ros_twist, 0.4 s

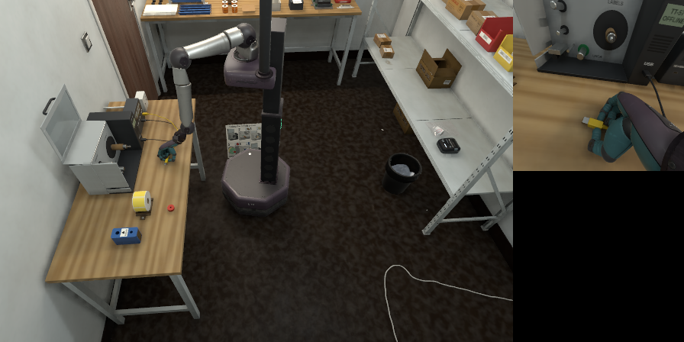R 438 441 816, 2 48 -88, 100 -3 1, 6, tips 18 29 105, 19 57 107, 6 44 75, -10 40 66, -21 39 60. Base. Camera -203 1486 2115, 8 -63 -77, -99 -14 0

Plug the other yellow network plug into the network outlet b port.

twist: {linear: {x: 0.000, y: 0.000, z: 0.000}, angular: {x: 0.00, y: 0.00, z: 0.00}}
gripper: {position: 0.000}
thumb: {thumb_x: 0.002, thumb_y: 0.011, thumb_z: -0.003}
index: {index_x: 0.003, index_y: -0.010, index_z: -0.003}
middle: {middle_x: 0.000, middle_y: 0.000, middle_z: -0.012}
ring: {ring_x: 0.000, ring_y: 0.000, ring_z: -0.014}
little: {little_x: 0.001, little_y: 0.002, little_z: -0.012}
cmd_vel: {linear: {x: 0.000, y: 0.000}, angular: {z: 0.000}}
